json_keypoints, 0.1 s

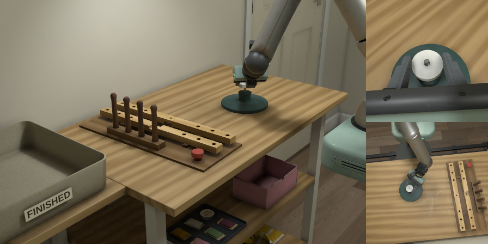R 526 -1 90, 57 -57 -59, -70 -71 0, 47. Base. Camera -408 1398 687, 60 -68 -41, -75 -66 -2
{"arm": {"points": [457.3, 67.7, 160.5, 549.4, 23.1, 89.6, 502.5, -24.2, 89.7]}, "base": [0.0, 0.0, 0.000]}

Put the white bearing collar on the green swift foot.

{"arm": {"points": [457.5, 67.7, 147.8, 545.9, 19.5, 76.6, 506.0, -20.7, 76.8]}, "base": [0.0, -0.1, 0.000]}
